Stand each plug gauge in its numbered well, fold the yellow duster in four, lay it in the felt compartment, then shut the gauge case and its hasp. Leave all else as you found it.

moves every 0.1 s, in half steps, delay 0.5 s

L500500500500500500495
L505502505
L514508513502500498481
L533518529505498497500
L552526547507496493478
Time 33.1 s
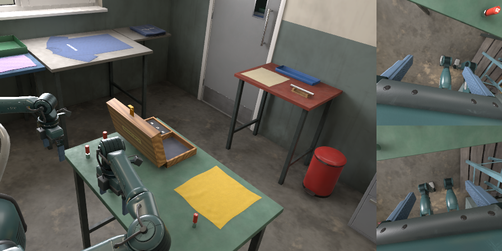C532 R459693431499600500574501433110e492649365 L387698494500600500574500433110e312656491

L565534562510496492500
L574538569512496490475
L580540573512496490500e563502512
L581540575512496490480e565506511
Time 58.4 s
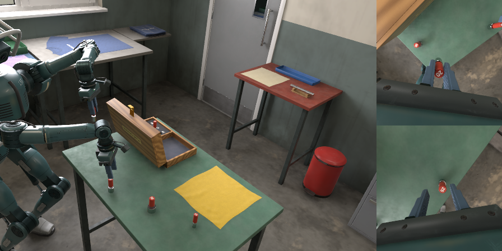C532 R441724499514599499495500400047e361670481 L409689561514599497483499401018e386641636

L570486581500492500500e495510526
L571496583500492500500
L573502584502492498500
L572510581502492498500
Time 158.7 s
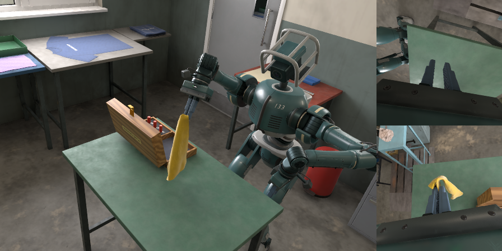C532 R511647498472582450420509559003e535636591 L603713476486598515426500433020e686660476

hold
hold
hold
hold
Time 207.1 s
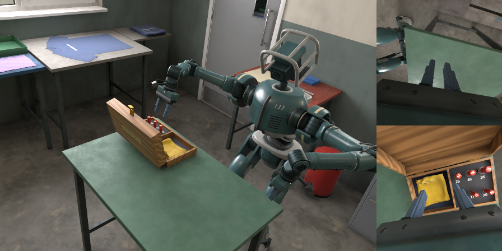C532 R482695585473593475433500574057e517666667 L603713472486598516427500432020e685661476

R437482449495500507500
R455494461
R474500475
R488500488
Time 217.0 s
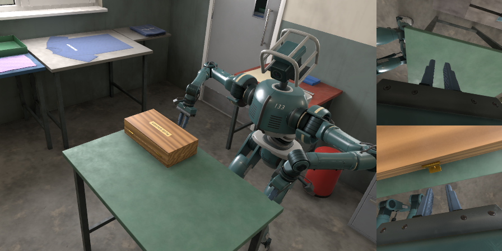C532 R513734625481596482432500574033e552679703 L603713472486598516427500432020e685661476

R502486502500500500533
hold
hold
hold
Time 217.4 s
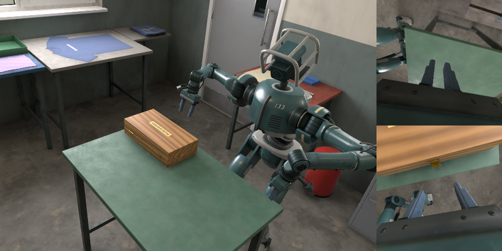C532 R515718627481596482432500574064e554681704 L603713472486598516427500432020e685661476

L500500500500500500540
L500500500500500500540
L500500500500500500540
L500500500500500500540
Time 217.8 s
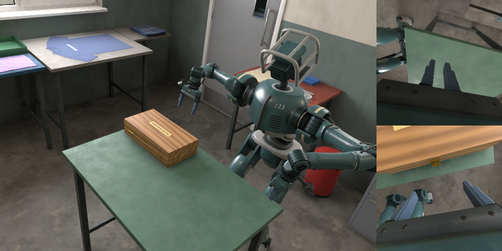C532 R516712628481597483432500573105e553681704 L603713472486598516427500432020e685661476

L500500500500500500540
L500500500500500500540
L500500500500500500540
L500500500500500500540
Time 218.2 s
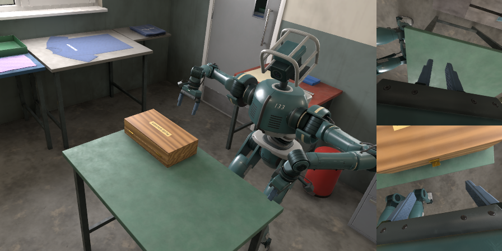C532 R516712628481597483432500573110e553681704 L603713472486598516427500432033e685661476

L500500500500500500532
hold
hold
hold
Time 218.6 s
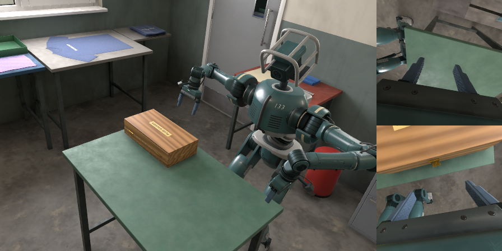C532 R516712628481597483432500573110e553681704 L603713472486598516427500432069e685661476

hold
hold
hold
hold
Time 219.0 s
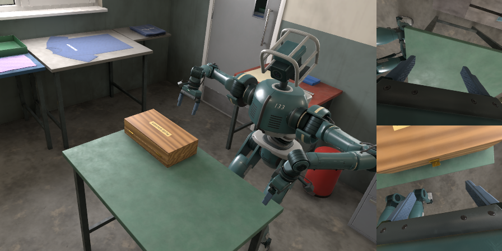C532 R516712628481597483432500573110e553681704 L603713472486598516427500432100e685661476

hold
hold
hold
hold
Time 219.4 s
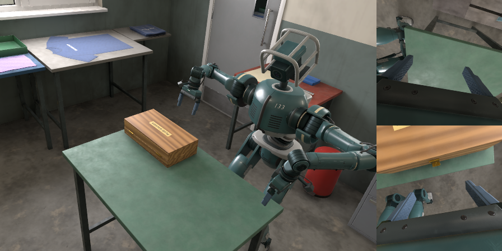C532 R516712628481597483432500573110e553681704 L603713472486598516427500432110e685661476

hold
hold
hold
hold
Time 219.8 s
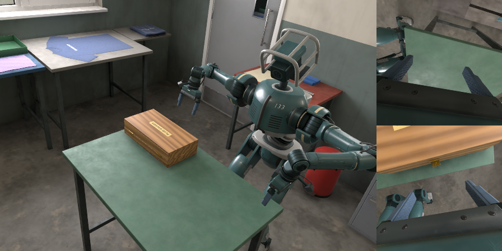C532 R516712628481597483432500573110e553681704 L603713472486598516427500432110e685661476

done
